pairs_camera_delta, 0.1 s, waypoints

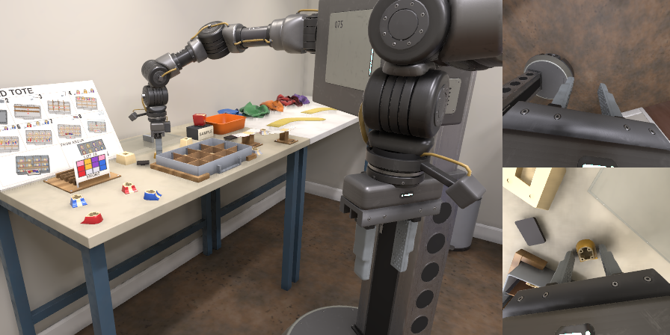R -337 -55 1367, -1 94 33, -23 -33 92, 46. L 167 124 478, -1 94 33, -95 10 -31, 46. Base. Camera 425, 1 -94 -33

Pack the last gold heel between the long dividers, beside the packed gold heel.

R: position x=+0 y=-1 z=+0 rotation rx=+0.0 ry=+0.1 rz=+0.1 grip=-20 | L: position x=+0 y=+1 z=-1 rotation rx=-0.2 ry=+0.1 rz=+0.1 | base forward=+0 left=+0 turn_left=+0.0
